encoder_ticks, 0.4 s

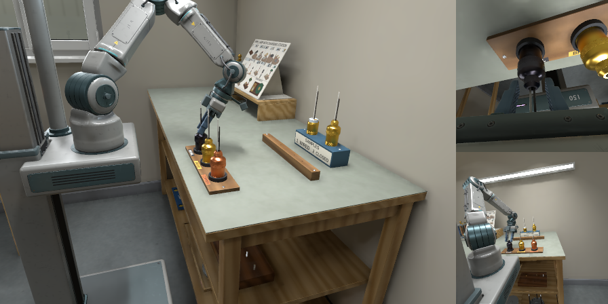R joints -41 40 -53 118 31 73 -21, 389 19 100, -49 11 -86, -21 -98 -1, 40. Torso joints 551. Base. Camera 156 -950 432, 30 87 -39, 95 -32 2
1584,2499,1446,3390,2405,2882,1811,40,551,0,0,2048

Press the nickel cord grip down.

1587,2499,1445,3391,2411,2883,1817,14,551,0,0,2048
